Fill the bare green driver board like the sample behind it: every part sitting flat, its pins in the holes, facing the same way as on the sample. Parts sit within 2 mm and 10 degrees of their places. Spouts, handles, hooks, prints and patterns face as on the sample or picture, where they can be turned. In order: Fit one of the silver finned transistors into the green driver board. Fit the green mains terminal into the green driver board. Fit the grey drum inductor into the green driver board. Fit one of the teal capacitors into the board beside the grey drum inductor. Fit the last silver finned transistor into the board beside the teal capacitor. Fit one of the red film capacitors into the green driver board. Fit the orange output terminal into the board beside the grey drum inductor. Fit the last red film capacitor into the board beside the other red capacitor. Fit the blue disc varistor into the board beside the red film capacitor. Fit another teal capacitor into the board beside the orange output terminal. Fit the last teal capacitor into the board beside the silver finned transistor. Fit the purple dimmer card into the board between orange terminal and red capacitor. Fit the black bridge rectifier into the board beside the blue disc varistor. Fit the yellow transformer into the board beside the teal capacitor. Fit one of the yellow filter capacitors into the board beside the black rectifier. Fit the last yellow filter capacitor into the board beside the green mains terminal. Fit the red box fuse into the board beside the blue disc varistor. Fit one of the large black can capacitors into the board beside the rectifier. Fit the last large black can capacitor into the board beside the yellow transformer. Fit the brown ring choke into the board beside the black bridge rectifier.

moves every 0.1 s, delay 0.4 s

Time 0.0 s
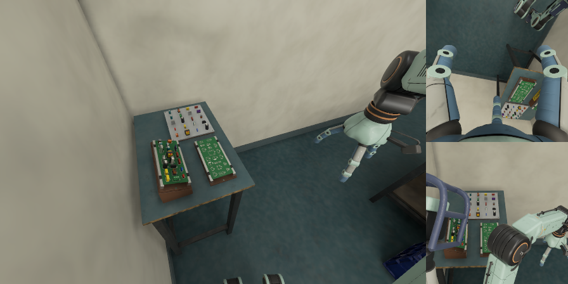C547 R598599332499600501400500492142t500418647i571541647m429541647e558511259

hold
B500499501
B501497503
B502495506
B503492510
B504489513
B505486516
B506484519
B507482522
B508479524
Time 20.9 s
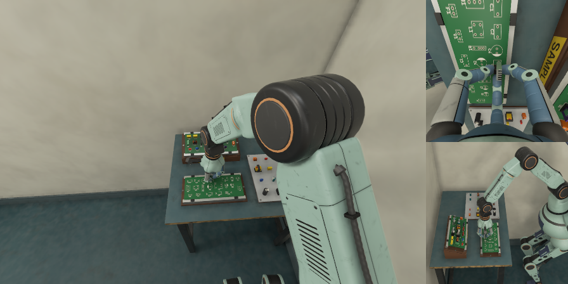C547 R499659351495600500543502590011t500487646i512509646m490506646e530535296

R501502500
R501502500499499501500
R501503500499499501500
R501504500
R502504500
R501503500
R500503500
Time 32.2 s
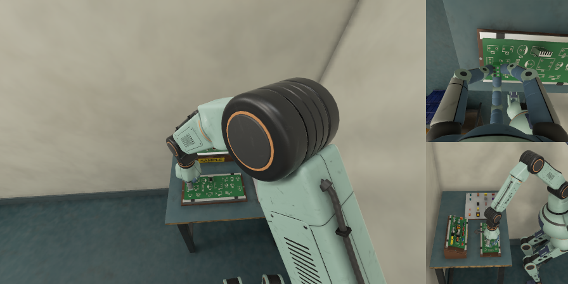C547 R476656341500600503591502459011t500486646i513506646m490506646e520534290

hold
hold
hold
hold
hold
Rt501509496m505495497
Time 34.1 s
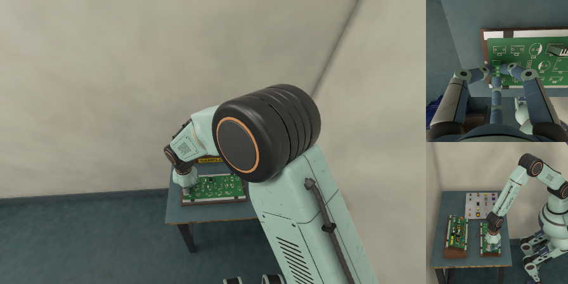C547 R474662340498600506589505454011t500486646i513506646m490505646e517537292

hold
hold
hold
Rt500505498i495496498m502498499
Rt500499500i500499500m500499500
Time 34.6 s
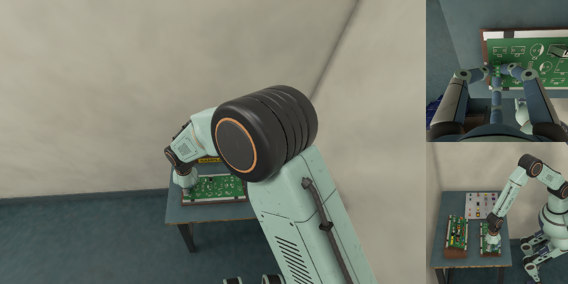C547 R474663340498600506589505454011t500486646i513506646m490505646e516538292

Rt500498500i502501500m498501500
Rt500496500i504502500m496502500
hold
R500500500
Rm497502500
hold
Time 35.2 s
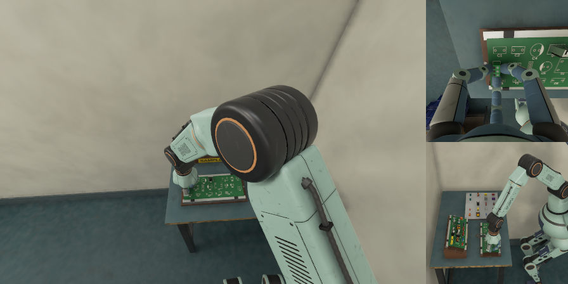C547 R474663340498600506589505454014t500483647i514507646m488506646e516538292

R500499500i500501500m498502500
R500496500t500499500
R501492500
R501488500i501501500
R507488500
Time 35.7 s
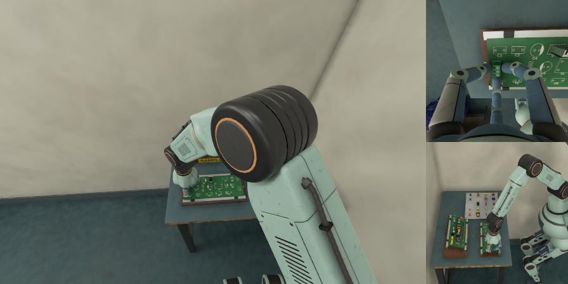C547 R474663340498600506589505454022t500481646i517509646m484509646e516538292

R516491500500499500500
R529495500499498500500
R541498500499497500500
R551500500499496500500
R557500499499496499500
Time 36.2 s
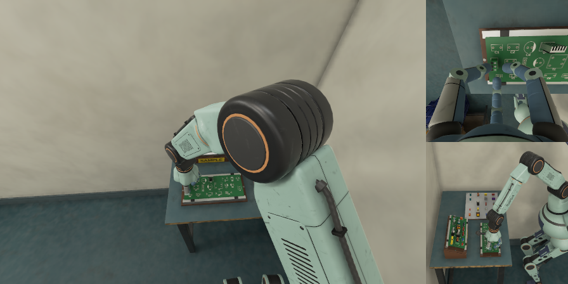C547 R476658340497600506589505454024t500480646i517510646m483510646e519535290

R559500500499495499500
R560500500499495499500
R559500499499496499500
R559500499499496499500
R559500500499495498500
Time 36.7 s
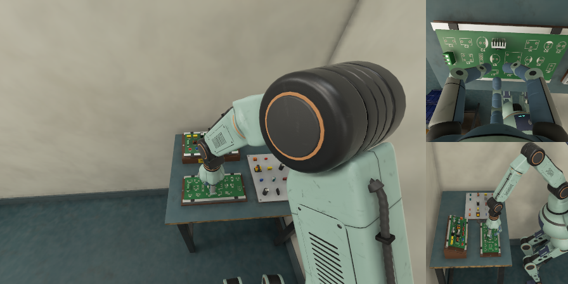C547 R502657340497600504592504460024t500480646i517510646m483510646e531529289

R559501500499495498500
R560500500499495499500
R560500499500495499500
R560500499500496498500
R559500500499496498500
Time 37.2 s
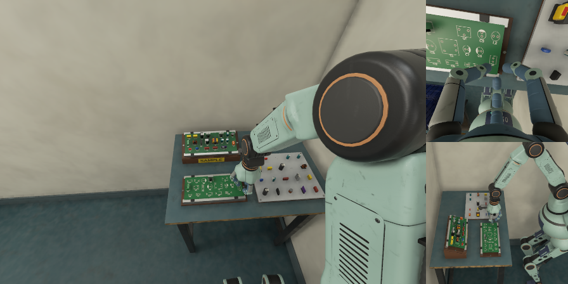C547 R535657340498600502595503469024t500480646i518510646m483510646e545525287

R555501500499495499500
R550503500499496499500
R540506500499497498500
R526510500
R515510500500499499500
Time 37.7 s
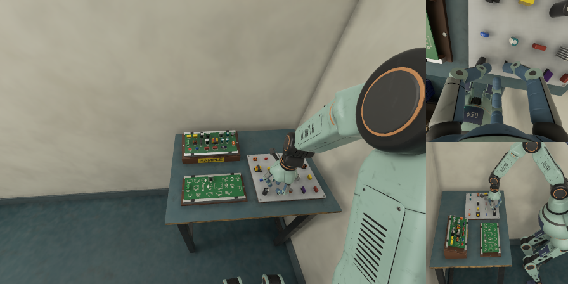C547 R568657339498600501597502477024t500480646i518510646m483510646e558525288

R506507500
hold
R500501500
hold
hold
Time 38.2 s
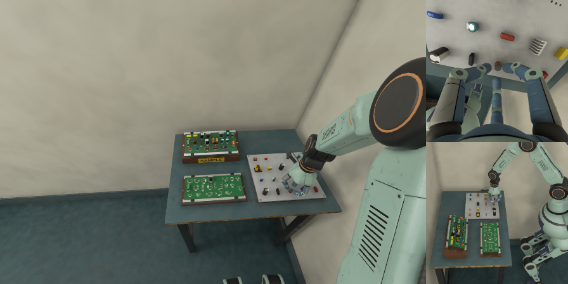C547 R584661339499600500598501481024t500480646i518510646m483510646e566528291

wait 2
R500503500
R500506500
R500508500
R500510500
R500509500
R500506500
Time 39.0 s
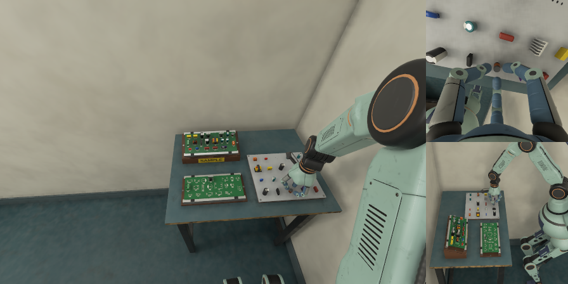C547 R584663339500600501598500481024t500480646i518510646m483510646e566529292

R500503500
hold
hold
hold
Rt500505500i496498500m504498500
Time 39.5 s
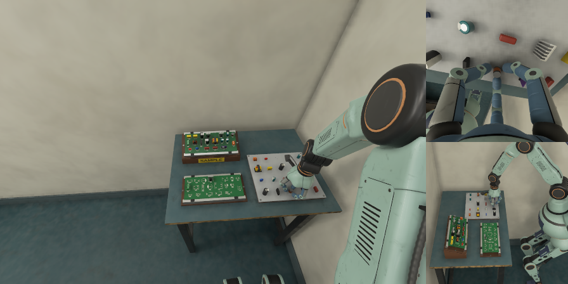C547 R584667339500600500598500481024t500480646i518510646m483510646e567531295

hold
Rt500505500i496498500
Rt500505500i496497500m504498500
Rt500505500i496497500m504498500
Rt500505500i496497500m504498500
Rt500501499i498499499m501499499
Rt500504497i494497496m505497496
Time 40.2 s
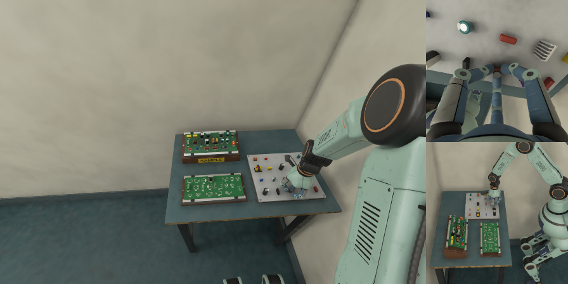C547 R584667339500600501598500481015t500485646i514508647m487508646e567531295

Rt500508495i490494493m509494494
Rt500509495i489494493m511494494
Ri490494494
Rt500508496i490494495
hold
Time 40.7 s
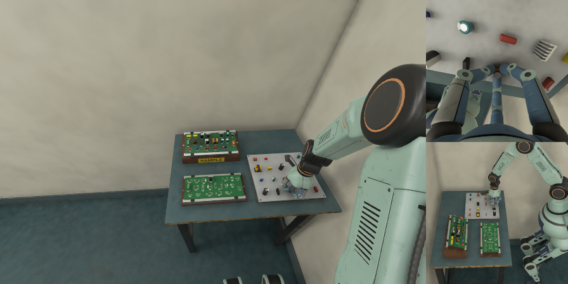C547 R584667339500600501598500481010t500488646i512507646m489506646e567531295

hold
R500499500
R500497500
R500494500
R500489500
